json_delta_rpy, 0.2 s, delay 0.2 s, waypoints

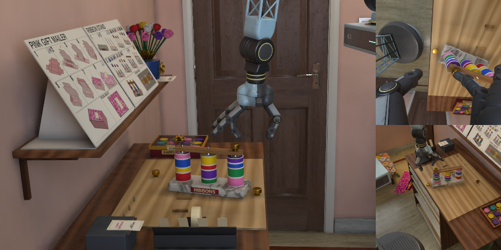R 531 94 225, 2 -14 -99, 99 -10 4, 74, tips 0 -51 176, 30 125 157, 0 47 178, -30 125 156. Camera 799 1703 680, -3 -97 -25, -100 5 -4

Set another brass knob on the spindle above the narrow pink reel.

{"arm": {"position": {"x": -9.5, "y": 2.8, "z": -58.9}, "rotation": {"roll": -1.0, "pitch": -0.4, "yaw": 28.0}, "thumb": {"thumb_x": 0.0, "thumb_y": 0.4, "thumb_z": 0.0}, "index": {"index_x": 0.0, "index_y": -0.1, "index_z": 0.0}, "middle": {"middle_x": 0.0, "middle_y": 0.5, "middle_z": -0.8}, "ring": {"ring_x": 0.0, "ring_y": -0.1, "ring_z": 0.1}}}
